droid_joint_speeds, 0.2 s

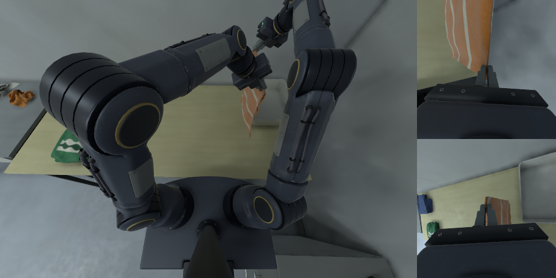R joints -16 44 -39 45 32 71 -9, 691 -217 451, 45 33 -83, -2 -93 -37, 4. L joints -65 38 -35 82 42 48 18, 449 -199 451, 19 -66 -73, -2 -74 67, 4. Torso joints 578. Base. Head 0 62. Camera 38 -1 813, 47 0 -88, 0 -100 0

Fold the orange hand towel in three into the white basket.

[0.00, 0.00, 0.00, 0.00, 0.00, 0.00, 0.00, 0.96, 0.00, 0.00, 0.00, 0.00, 0.00, 0.00, 0.00, 0.97, 0.000, 0.000, 0.000, 0.00, 0.00, 0.00]
